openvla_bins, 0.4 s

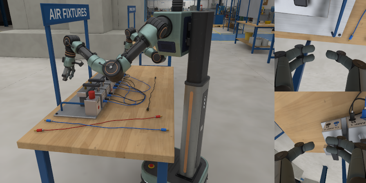R -86 -314 1900, -14 72 68, -43 58 -69, 23, tips 0 -21 130, 12 19 131, -12 20 131. L -423 -72 1297, -24 89 38, -10 36 -93, 23, tips 0 21 130, 12 -19 131, -12 -20 131. Base. Camera 584, -1 -93 -37

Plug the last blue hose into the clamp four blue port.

128 128 128 128 128 128 47 128 128 128 128 128 128 128 128 128 128 128 128 128 128 128 47 128 128 128 128 128 128 128 128 128 134 165 120
